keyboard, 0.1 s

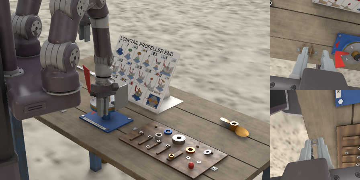R -132 809 1532, -5 99 -14, 70 13 70, 15. L -243 638 1973, 0 100 0, 71 0 -71, 30. Base. Camera 945, 0 42 91, 100 0 0

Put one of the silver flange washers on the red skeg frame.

R> a8 r2 w25 i1 l1 x15
